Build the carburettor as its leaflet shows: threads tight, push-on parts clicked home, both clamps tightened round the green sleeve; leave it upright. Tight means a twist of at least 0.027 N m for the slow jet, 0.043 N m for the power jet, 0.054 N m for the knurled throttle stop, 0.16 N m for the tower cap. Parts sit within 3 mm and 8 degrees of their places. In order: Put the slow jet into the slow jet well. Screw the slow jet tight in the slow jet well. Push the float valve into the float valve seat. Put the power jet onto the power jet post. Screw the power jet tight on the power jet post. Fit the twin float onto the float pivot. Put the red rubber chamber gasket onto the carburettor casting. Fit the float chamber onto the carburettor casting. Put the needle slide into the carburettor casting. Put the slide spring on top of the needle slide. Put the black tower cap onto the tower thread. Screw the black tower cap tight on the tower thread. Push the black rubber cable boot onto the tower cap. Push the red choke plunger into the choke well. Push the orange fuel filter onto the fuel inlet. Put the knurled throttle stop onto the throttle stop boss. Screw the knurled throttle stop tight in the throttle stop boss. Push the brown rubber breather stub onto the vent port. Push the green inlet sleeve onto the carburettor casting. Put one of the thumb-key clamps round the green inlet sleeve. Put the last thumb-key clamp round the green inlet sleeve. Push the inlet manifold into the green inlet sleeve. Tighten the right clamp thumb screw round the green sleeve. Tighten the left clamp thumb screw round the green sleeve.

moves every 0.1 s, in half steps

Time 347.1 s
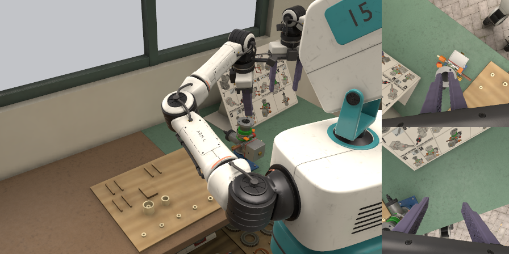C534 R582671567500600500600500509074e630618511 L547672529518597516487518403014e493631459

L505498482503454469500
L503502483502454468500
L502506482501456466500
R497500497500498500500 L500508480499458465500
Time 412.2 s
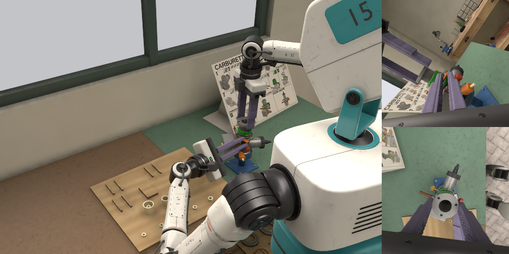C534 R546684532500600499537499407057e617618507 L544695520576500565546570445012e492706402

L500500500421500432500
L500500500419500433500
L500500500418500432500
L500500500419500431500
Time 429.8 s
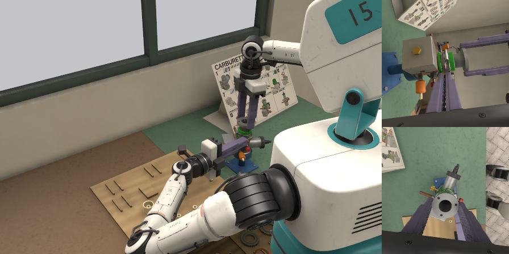C534 R546684532500600500537500407057e617618507 L546695522576500565500400500003e476693405

L503500497511500512500
L507500493528500523500
L506500494552500542500
L504502496571500559500
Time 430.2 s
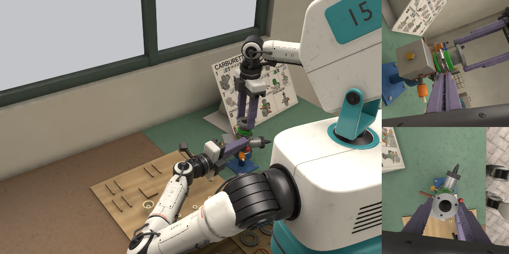C534 R546684532500600500537500407057e617618507 L546696521576500565519404479003e478695404

L504502496579502568500
L504502496581502569500
L504502496579502568500
L504502496581502569500
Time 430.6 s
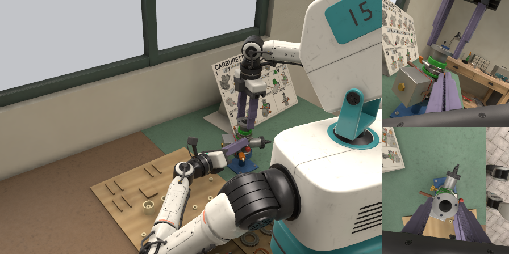C534 R546684532500600500537500407057e617618507 L546696521575500566558453434003e483700403

L504502496581502569500
L504502496581504569500
L504502496581504569500
L504502496582502568500
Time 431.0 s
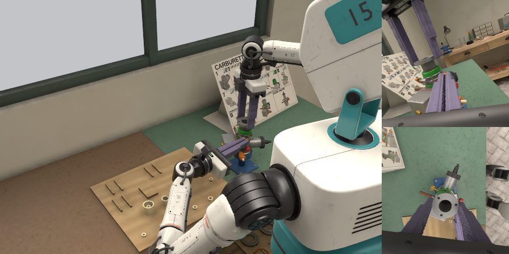C534 R546684532500600500537500407057e617618507 L546696521576500565562532428003e489704403

L504502496582502568500
L503502497581502569500
L503502497581502569500
L503500497577502565500
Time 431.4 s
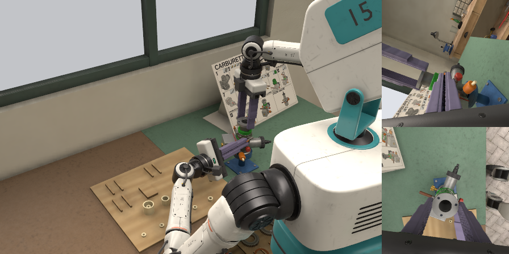C534 R546684532500600500537500407057e617618507 L546696521576500566527591469003e495708403

L500500500557502551500
L499498504538502533510
L499498504519502517509
hold
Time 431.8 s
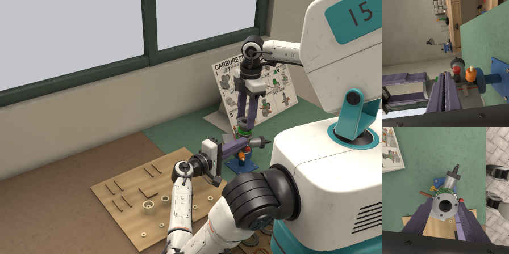C534 R546684532500600499537499407057e617618507 L546696522576501565500600499003e496708404

hold
hold
hold
L499500499497500497500
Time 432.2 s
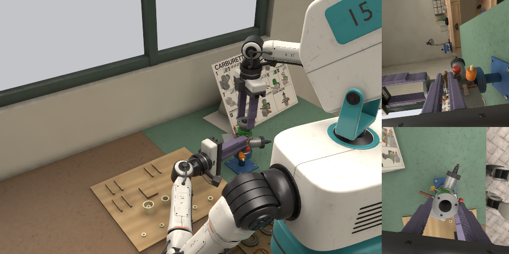C534 R546684532500600500537500407057e617618507 L546695522576501565500600499012e496708404

L494500494489500488500
L489500491474500475500
L492500494448500458500
L499500499429500441500
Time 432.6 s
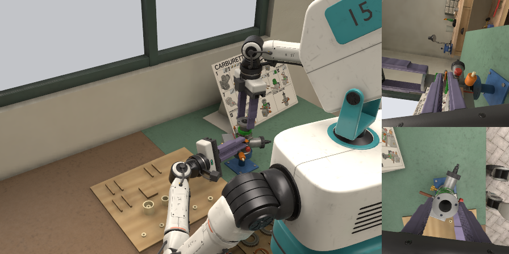C534 R546684532500600500537500407057e617618507 L544695521576500565524592471012e494707403

L500500500422500433500
L500502500418500432500
L500500500418500432500
L500500500419500431500
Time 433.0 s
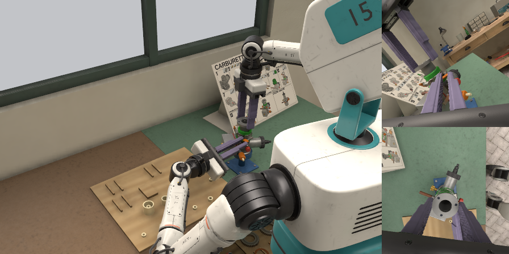C534 R546684532500600500537500407057e617618507 L544695521576500565560536429012e489704402

L499500501421500432500
L500500500419500433500
L500500500418500432500
L501502499419500431500
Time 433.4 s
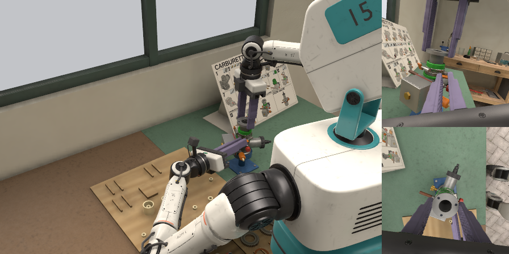C534 R546684532500600500537500407057e617618507 L544695521576500565561466428012e483700403

L500502500419500431500
L500500500419500433500
L500500500419500433500
L500500500423500435500
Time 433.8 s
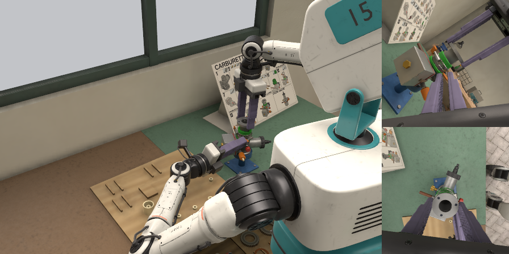C534 R546684532500600500537500407057e617618507 L544695521576500565520405476012e478695403

L504500504442500451500
L508500509462500470488
L507500507480500485500
hold
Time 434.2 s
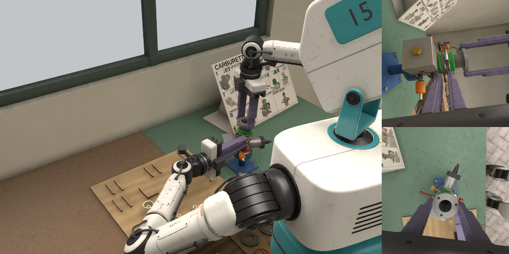C534 R546684532500600500537500407057e617618507 L546695522576500565500400501012e476693406

hold
hold
hold
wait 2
L501500499513500510500
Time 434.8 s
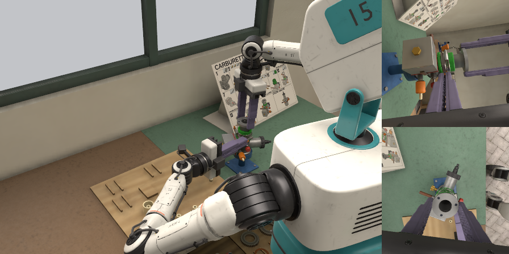C534 R546684532500600500537500407057e617618507 L546695522576501565500400501003e475692406

L503502497528500523500
L503502497552500542500
L503504497571500559500
L503506497579502568500
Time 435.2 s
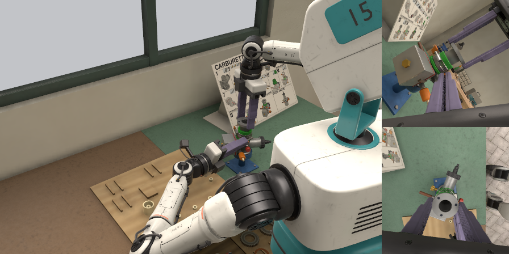C534 R546684532500600500537500407057e617618507 L546696522576500565524407472003e479696404

L501506499581502569500
L501506499581502569500
L501506499581500569500
L501506499581500569500
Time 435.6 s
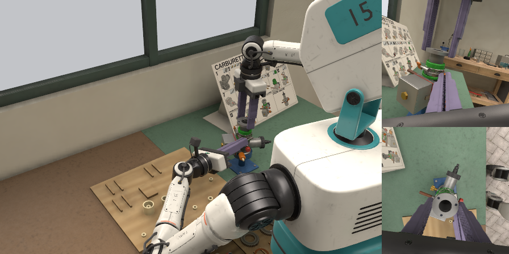C534 R546684532500600500537500407057e617618507 L546695522576499565560463429003e485702403

L501506499579500571500
L500506500578500569500
L500506500579502568500
L500506500581500569500
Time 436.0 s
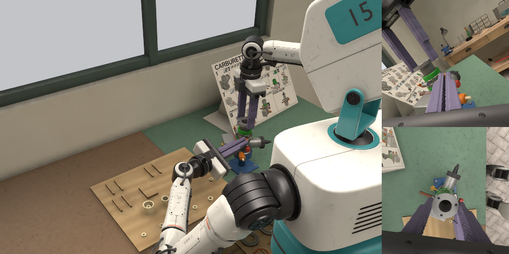C534 R546684532500600500537500407057e617618507 L546695521576499565556551435003e491705403

L500506500581500569500
L499506501581500569500
L500506503576500568500
L499502504558498552500
